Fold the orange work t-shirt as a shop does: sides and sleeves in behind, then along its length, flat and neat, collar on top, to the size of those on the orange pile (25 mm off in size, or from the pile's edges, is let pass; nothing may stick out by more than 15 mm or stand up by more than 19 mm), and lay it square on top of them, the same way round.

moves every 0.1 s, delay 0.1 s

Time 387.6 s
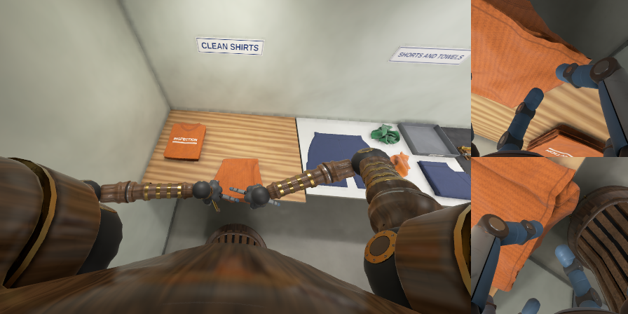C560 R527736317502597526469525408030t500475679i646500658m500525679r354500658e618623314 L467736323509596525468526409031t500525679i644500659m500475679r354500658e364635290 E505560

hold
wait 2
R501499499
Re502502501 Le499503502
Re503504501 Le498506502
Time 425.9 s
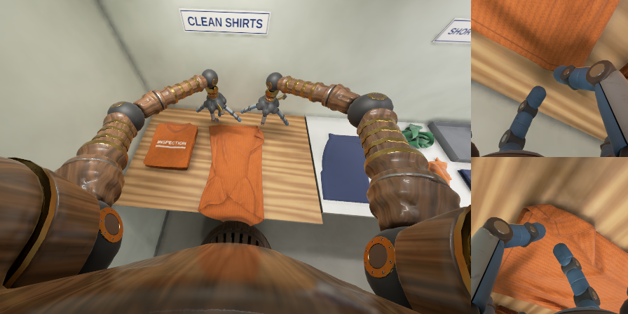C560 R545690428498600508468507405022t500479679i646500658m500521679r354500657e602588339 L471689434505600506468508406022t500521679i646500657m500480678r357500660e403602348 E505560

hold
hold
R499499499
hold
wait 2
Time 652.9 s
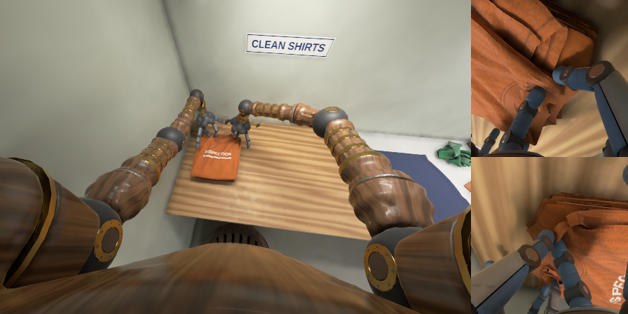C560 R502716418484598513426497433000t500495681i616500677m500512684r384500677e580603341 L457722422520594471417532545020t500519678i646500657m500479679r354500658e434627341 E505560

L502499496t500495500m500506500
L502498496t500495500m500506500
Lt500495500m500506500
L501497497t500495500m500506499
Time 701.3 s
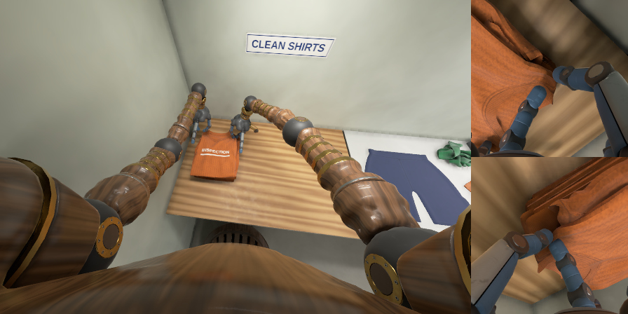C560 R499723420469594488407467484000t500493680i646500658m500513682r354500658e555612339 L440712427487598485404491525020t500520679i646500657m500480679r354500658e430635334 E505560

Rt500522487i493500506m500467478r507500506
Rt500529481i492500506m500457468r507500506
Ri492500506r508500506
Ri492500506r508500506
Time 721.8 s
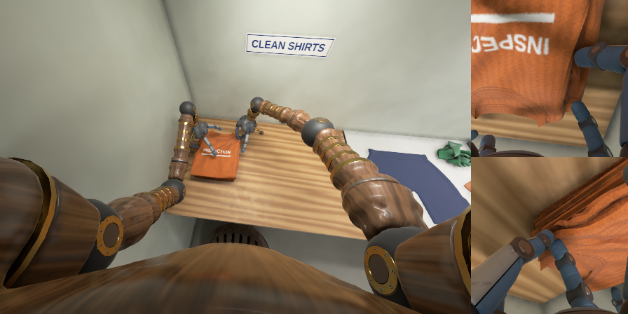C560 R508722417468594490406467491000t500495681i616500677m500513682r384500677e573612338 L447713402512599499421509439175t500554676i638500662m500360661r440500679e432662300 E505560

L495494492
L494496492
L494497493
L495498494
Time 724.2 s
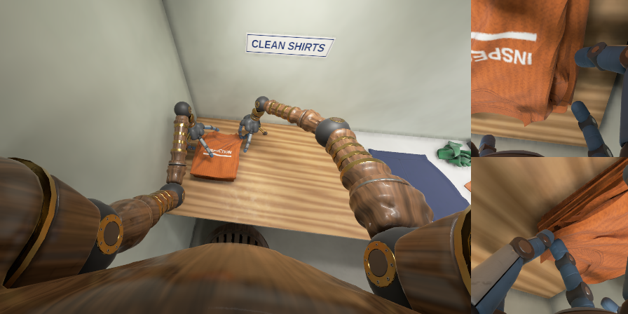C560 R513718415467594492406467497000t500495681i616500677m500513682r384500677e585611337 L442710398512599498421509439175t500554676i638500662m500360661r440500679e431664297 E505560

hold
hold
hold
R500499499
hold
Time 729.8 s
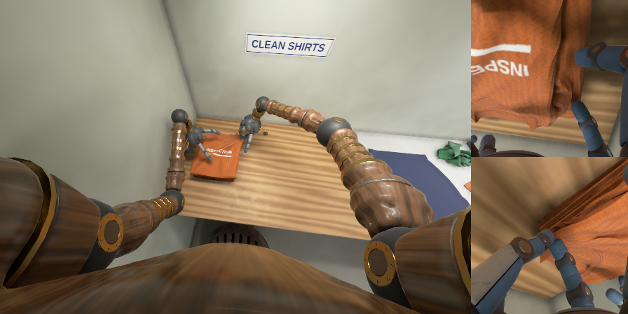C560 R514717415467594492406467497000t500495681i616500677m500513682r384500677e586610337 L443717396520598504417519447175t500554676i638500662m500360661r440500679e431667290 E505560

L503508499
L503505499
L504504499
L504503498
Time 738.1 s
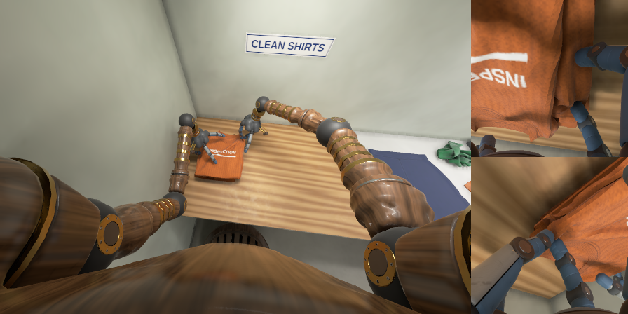C560 R514717415467594492406467497000t500495681i616500677m500513682r384500677e586610337 L450722395520598505417519448176t500555676i638500662m500360661r441499679e433668288 E505560

L494500500
L495499500
L496499499
L496499499
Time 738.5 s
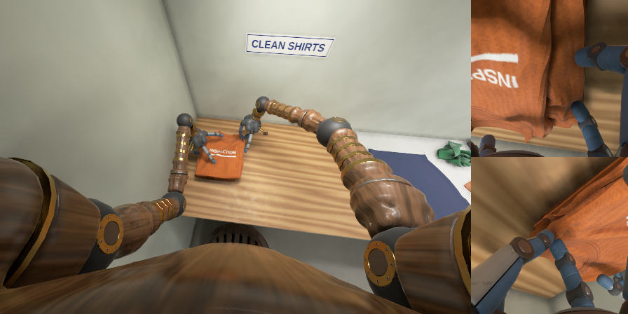C560 R514717415467594492406467497000t500495681i616500677m500513682r384500677e586610337 L448722395520598504417519447176t500555676i638500662m500360661r440500679e432668288 E505560

hold
L499499499
hold
hold
L500499499
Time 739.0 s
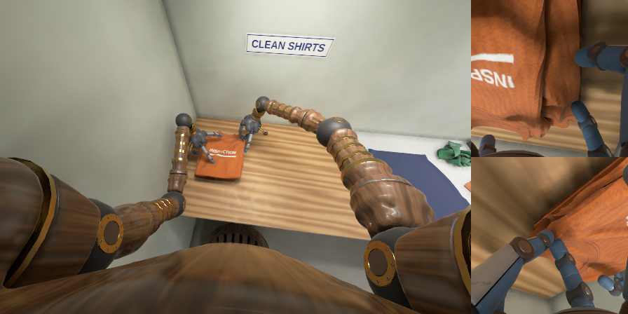C560 R514717415467594492406467497000t500495681i616500677m500513682r384500677e586610337 L446722395520598504417519447176t500555676i638500662m500360661r440500679e432668288 E505560

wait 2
L499498499
L498496500
L497495500
L496493499
L496491499
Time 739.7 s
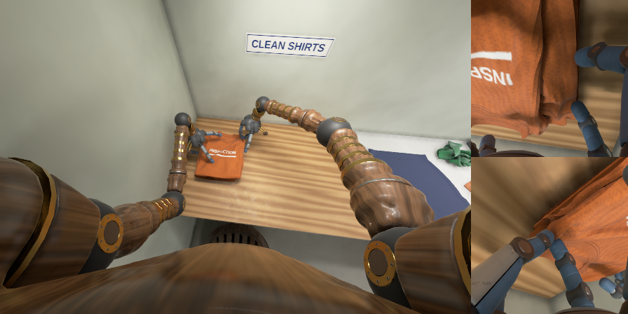C560 R514717415467594492406467497000t500495681i616500677m500513682r384500677e586610337 L445721396520598504417519447176t500555676i638500662m500360661r440500679e432667289 E505560

L497490499
L498489500
L499489500
L499491499
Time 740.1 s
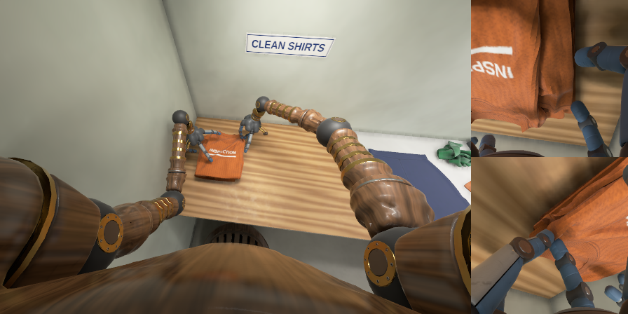C560 R514717415467594492406467497000t500495681i616500677m500513682r384500677e586610337 L444717396520598505417519447176t500555676i638500662m500360661r440500679e431667289 E505560

L500493499
L500495499
hold
hold
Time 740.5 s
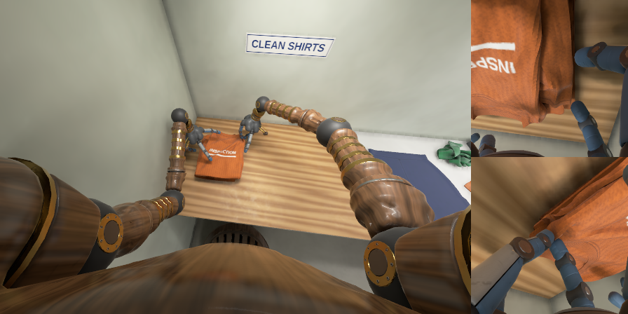C560 R514717415467594492406467497000t500495681i616500677m500513682r384500677e586610337 L443714396520598505417519447176t500555676i638500662m500360661r440500679e431667290 E505560

hold
L501497500
L501495502
L501492503
L501491503
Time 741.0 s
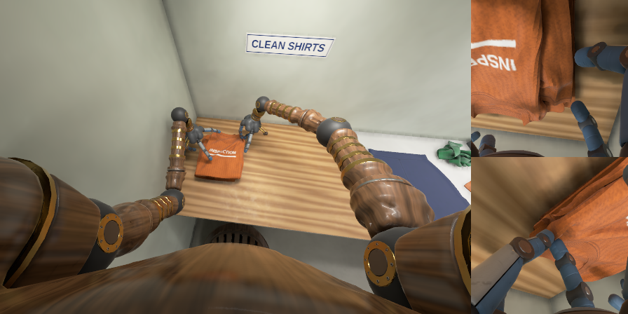C560 R514717415467594492406467497000t500495681i616500677m500513682r384500677e586610337 L444713397520598504417519447176t500555676i638500662m500360661r440500679e431667291 E505560

L501490504
L501490505
L501492504
L501494502
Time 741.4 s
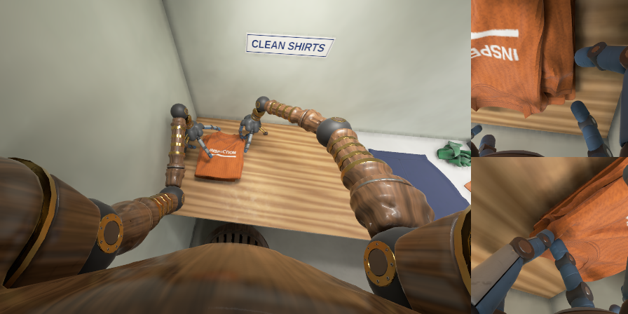C560 R514717415467594492406467497000t500495681i616500677m500513682r384500677e586610337 L444709399520598505417519447176t500555676i638500662m500360661r440500679e430665294 E505560

L500496500
hold
hold
hold
L500505499
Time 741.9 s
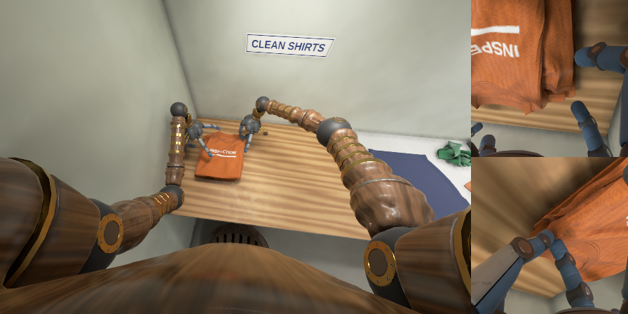C560 R514717415467594492406467497000t500495681i616500677m500513682r384500677e586610337 L444708399520598504417519447176t500555676i638500662m500360661r440500679e430665295 E505560

L499511499499499500500
L499514499
L499513499499499500500
L499513499499499500500
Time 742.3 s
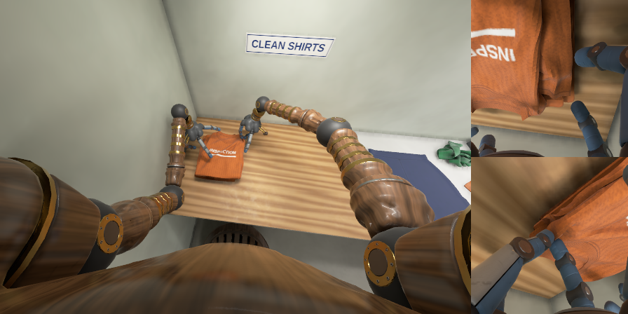C560 R514717415467594492406467497000t500495681i616500677m500513682r384500677e586610337 L444712400520598504418519446176t500555676i638500662m500360661r440500679e430665294 E505560

L498513499499499501500
L498513499499499501500
L499513498499499500500
L500514498
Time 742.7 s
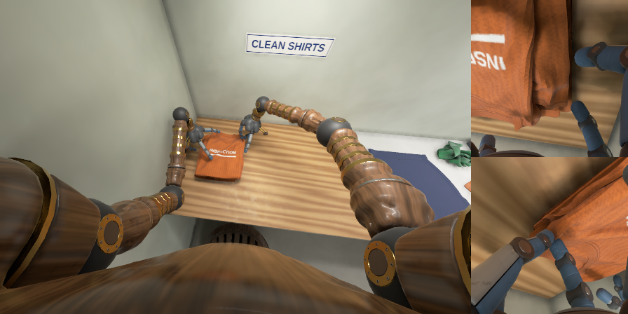C560 R514717415467594492406467497000t500495681i616500677m500513682r384500677e586610337 L443719400519598502418517445176t500555676i638500662m500360661r440500679e430665294 E505560

L500514499
L501512499
L502509499
L504504498
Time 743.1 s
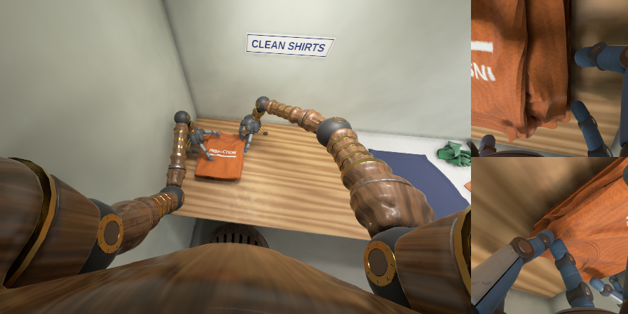C560 R514717415467594492406467497000t500495681i616500677m500513682r384500677e586610337 L443725399520598501419517444176t500555676i638500662m500360661r440500679e431665294 E505560

L506500498
L507496498
L507494498e497498504
L507492498
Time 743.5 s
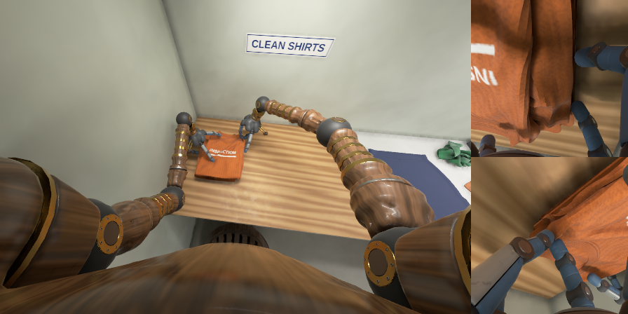C560 R514717415467594492406467497000t500495681i616500677m500513682r384500677e586610337 L445726399520598501419517444176t500555676i638500662m500360661r440500679e431665293 E505560

L506491498
L508490498
L508490498
L508491498500501500500
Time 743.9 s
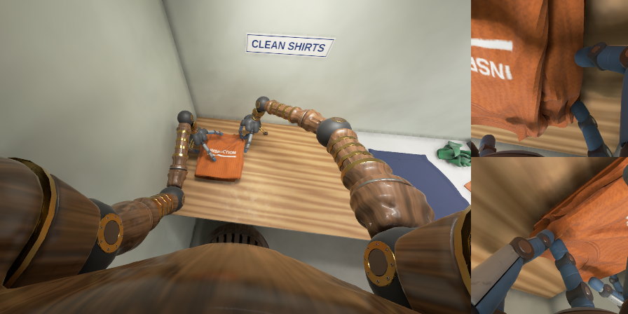C560 R514717415467594492406467497000t500495681i616500677m500513682r384500677e586610337 L448722399519598502419517444176t500555676i638500662m500360661r440500679e431665293 E505560

L508492497500502500500
L508494497500503500500
L507496497501504500500
L507497497501505500500
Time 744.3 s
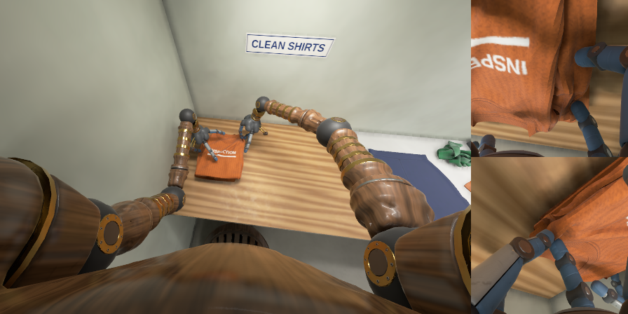C560 R514717415467594492406467497000t500495681i616500677m500513682r384500677e586610337 L451719398519598501417517447176t500555676i638500662m500360661r440500679e432665293 E505560

L507499496501505500500
L507500497501504500500
L507500497501504500500
L505500497501504500500
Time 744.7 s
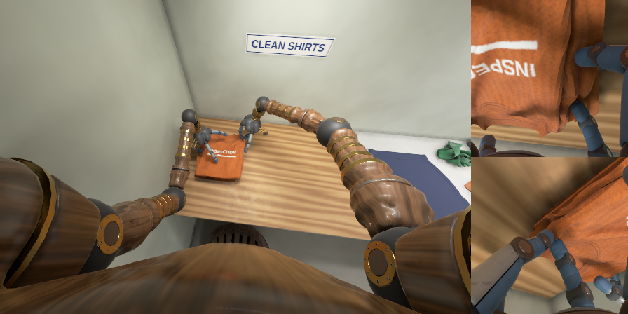C560 R514717415467594492406467497000t500495681i616500677m500513682r384500677e586610337 L454719397519598501414518453176t500555676i638500662m500360661r440500679e432666293 E505560

L503500498
L501499499500501500500
L501499499
hold
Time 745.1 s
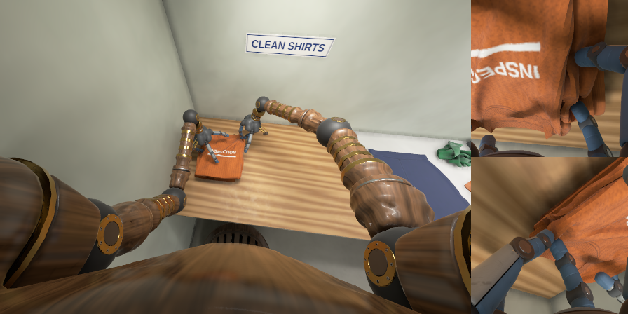C560 R514717415467594492406467497000t500495681i616500677m500513682r384500677e586610337 L455719396519598501412518456176t500555676i638500662m500360661r440500679e432666292 E505560

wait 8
L499498499
L498498499
L496497500500499500500
L495496500500498500500
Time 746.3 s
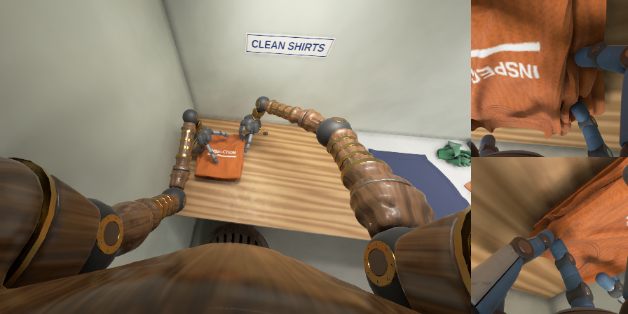C560 R514717415467594492406467497000t500495681i616500677m500513682r384500677e586610337 L455719396519598501412518456176t500555676i638500662m500360661r440500679e432666292 E505560

L494494500500498500500
L494494500500498500500
L494493501499498500500
L494493501499498500500
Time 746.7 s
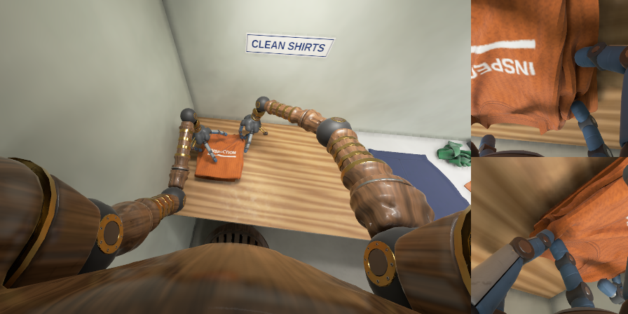C560 R514717415467594492406467497000t500495681i616500677m500513682r384500677e586610337 L453717397519598502413518454176t500555676i638500662m500360661r440500679e432666293 E505560

L494492502500498500500
L495493501
L496494501500499500500
L497495501
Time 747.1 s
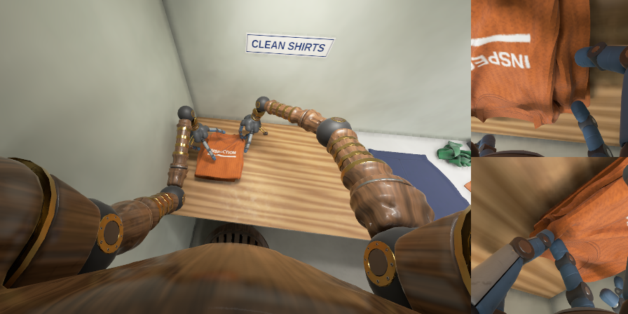C560 R514717415467594492406467497000t500495681i616500677m500513682r384500677e586610337 L450714398519598501414518451176t500555676i638500662m500360661r440500679e431665294 E505560

L498496500
hold
hold
hold
L500497500500499500500
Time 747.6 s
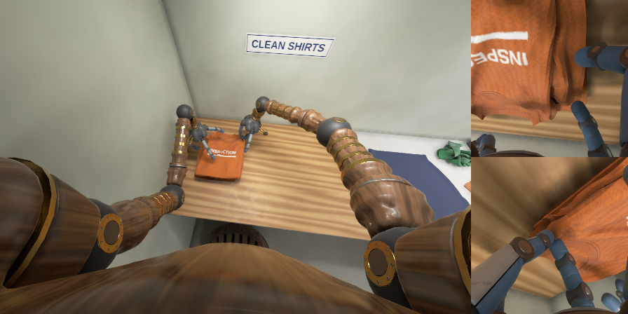C560 R514717415467594492406467497000t500495681i616500677m500513682r384500677e586610337 L449713399519598501415518451176t500555676i638500662m500360661r440500679e431665295 E505560

L499495501
L499492502500499500500
L498490503499499500500
L498490504499498500500
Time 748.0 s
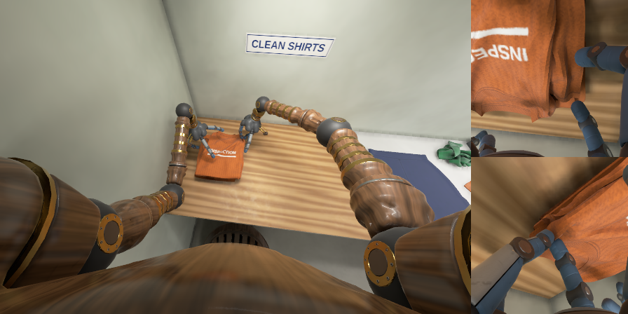C560 R514717415467594492406467497000t500495681i616500677m500513682r384500677e586610337 L449711400519598501416517449176t500555676i638500662m500360661r440500679e430664296 E505560

L498491503
L499492502500499500500
L499493502
hold
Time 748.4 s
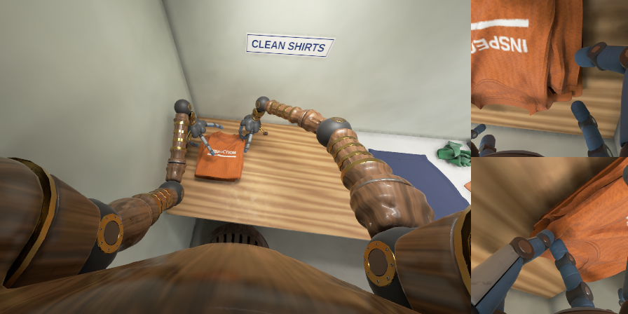C560 R514717415467594492406467497000t500495681i616500677m500513682r384500677e586610337 L448707401519598501417517447176t500555676i638500662m500360661r440500679e430663298 E505560

L500498499
hold
hold
L502504497500501500500
L503509495500503500500
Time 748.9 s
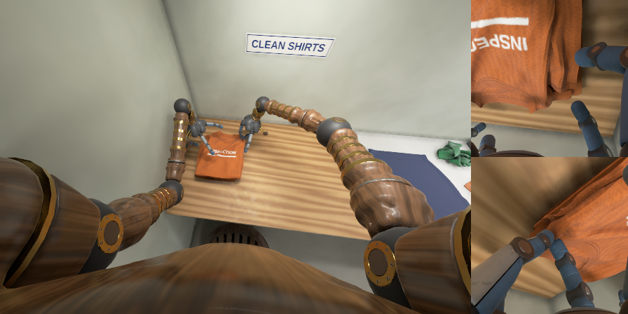C560 R514717415467594492406467497000t500495681i616500677m500513682r384500677e586610337 L448707402519598501417517448176t500555676i638500662m500360661r440500679e430663299 E505560

L504511495500504500500
L504510495500504500500
L504510495500504500500
L504510495501503500500
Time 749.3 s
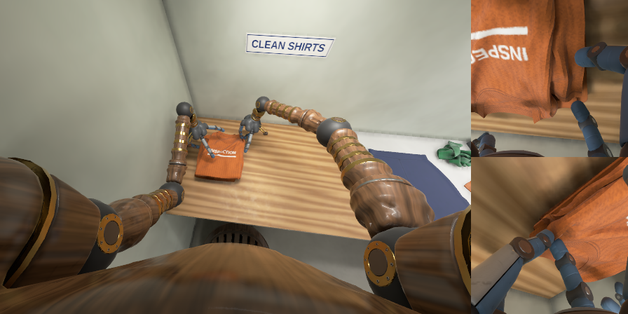C560 R514717415467594492406467497000t500495681i616500677m500513682r384500677e586610337 L449712400520598499414517453176t500555676i638500662m500360661r440500679e430664297 E505560

L505508496501502500500
L507506497
L508504498
L508504498
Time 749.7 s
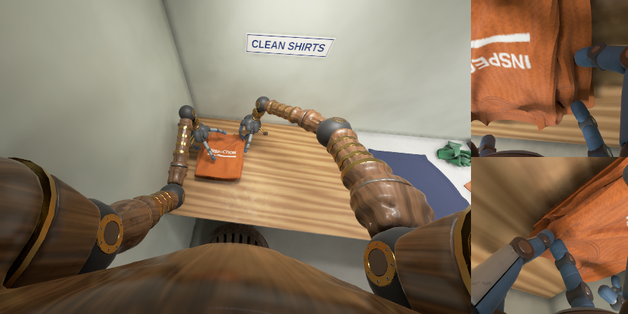C560 R514717415467594492406467497000t500495681i616500677m500513682r384500677e586610337 L452716399520598500412517455176t500555676i638500662m500360661r440500679e431664296 E505560

L508503498
L508503498
L507503499
L506504498
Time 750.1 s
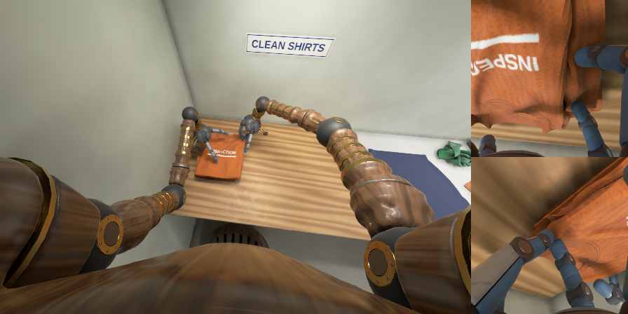C560 R514717415467594492406467497000t500495681i616500677m500513682r384500677e586610337 L455718398520598500412517455176t500555676i638500662m500360661r440500679e432665295 E505560

L505503498
L503503499
L501504499
L501504499
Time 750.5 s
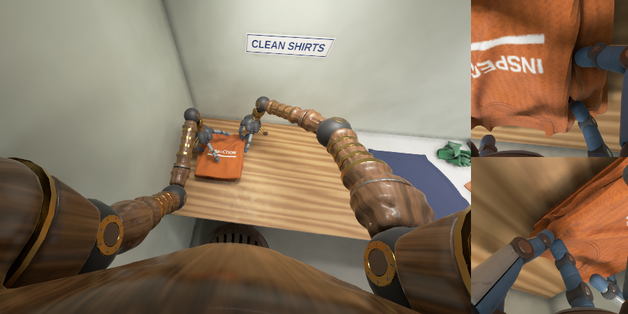C560 R514717415467594492406467497000t500495681i616500677m500513682r384500677e586610337 L457719398519598500412517455176t500555676i638500662m500360661r440500679e433665295 E505560

L500503499
L500502499
hold
hold
hold
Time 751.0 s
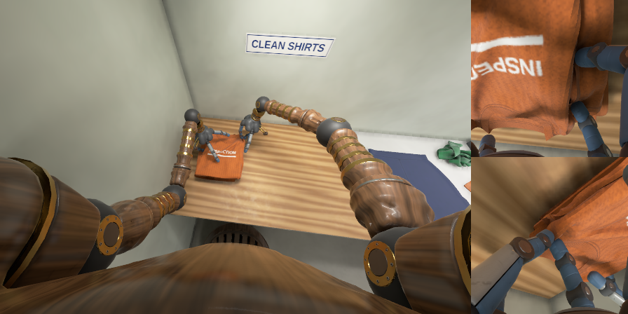C560 R514717415467594492406467497000t500495681i616500677m500513682r384500677e586610337 L457721398519598500412517455175t500554676i638500662m500360661r441500679e433665295 E505560

hold
L500497498
L500492498
L498488498
L497486497
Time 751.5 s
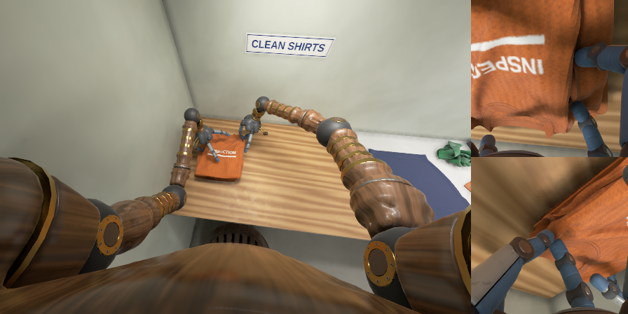C560 R514717415467594492406467497000t500495681i616500677m500513682r384500677e586610337 L457719398519598500412517455175t500555676i638500662m500360661r440500679e433665295 E505560

L495486496
L493488495
L491490493
L490493492
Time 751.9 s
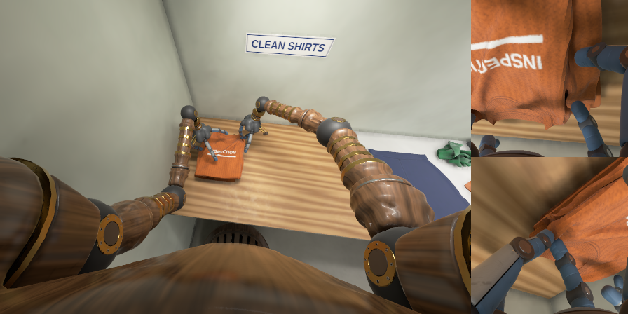C560 R514717415467594492406467497000t500495681i616500677m500513682r384500677e586610337 L454713396520598500412517455175t500555676i638500662m500360661r440500679e432665294 E505560

L491496494
L493498495
L496498497
hold
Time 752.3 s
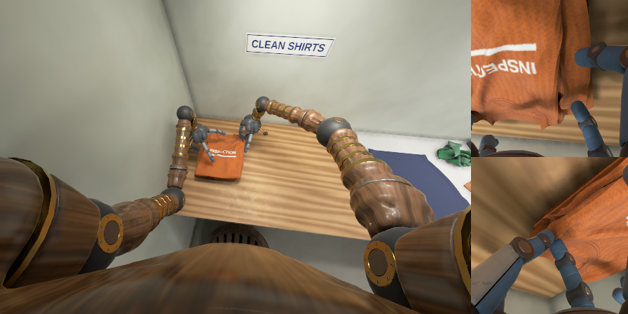C560 R514717415467594492406467497000t500495681i616500677m500513682r384500677e586610337 L450712394520598500412517455175t500555676i638500662m500360661r440500679e431666292 E505560

hold
L500502495500501501500
L498505492501502500500
L497506491501502500500
L498506490501502500500
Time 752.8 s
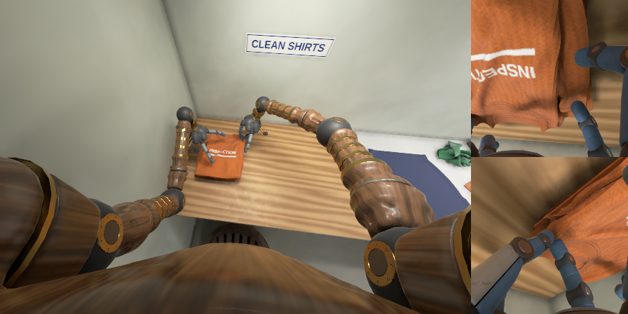C560 R514717415467594492406467497000t500495681i616500677m500513682r384500677e586610337 L450713393519598500412517456175t500555676i638500662m500360661r440500679e431667290 E505560

L498506490501502500500
L498506491501502500500
L501507494501501500500
L504508497
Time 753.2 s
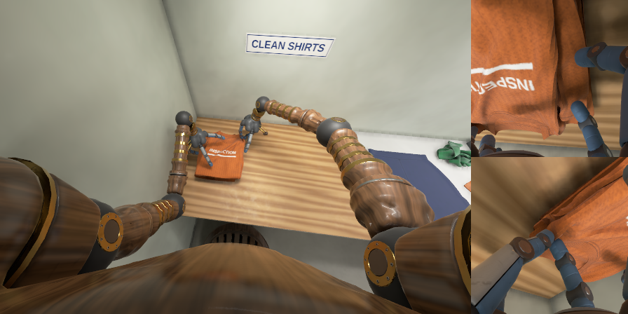C560 R514717415467594492406467497000t500495681i616500677m500513682r384500677e586610337 L449716389519598501410518459175t500555676i638500662m500360661r440500679e432668286 E505560

L505507499
L506504498
L507502498
L508501498
